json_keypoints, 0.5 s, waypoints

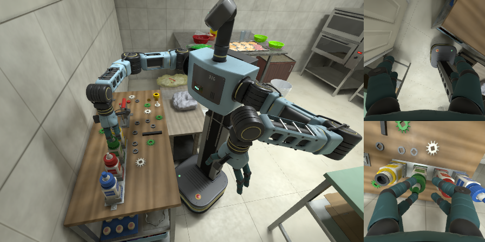R 562 -118 1069, -1 1 -100, 33 95 0, 28, tips 19 -22 131, 19 22 131, -19 22 131, -19 -21 130. L 361 341 1140, 0 0 -100, 0 -100 0, 112, tips 19 66 131, 19 -66 131, -19 -66 131, -19 66 131. Base. Camera 685 458 1628, -51 -55 -66, -76 65 5
{"right": {"points": [563.5, -118.9, 1189.0, 554.0, -140.3, 1068.9, 569.5, -95.3, 1069.1], "thumb": [18.7, -21.8, 131.0], "index": [18.6, 22.0, 130.9], "middle": [-18.6, 22.1, 130.9], "ring": [-18.6, -21.4, 130.2]}, "left": {"points": [361.2, 341.3, 1260.1, 361.1, 275.4, 1140.1, 361.2, 407.1, 1140.1], "thumb": [18.6, 66.1, 131.0], "index": [18.6, -66.1, 131.0], "middle": [-18.6, -66.1, 131.0], "ring": [-18.6, 66.1, 131.0]}, "base": [0.0, 0.0, 0.000]}

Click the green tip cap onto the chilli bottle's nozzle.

{"right": {"points": [563.5, -119.0, 1172.5, 553.7, -140.3, 1052.4, 569.3, -95.0, 1052.6], "thumb": [18.7, -22.0, 131.0], "index": [18.6, 22.2, 130.5], "middle": [-18.6, 23.1, 131.4], "ring": [-18.6, -23.2, 131.5]}, "left": {"points": [361.4, 341.2, 1259.8, 361.2, 275.5, 1139.7, 361.3, 407.2, 1139.9]}, "base": [0.0, 0.2, 0.000]}
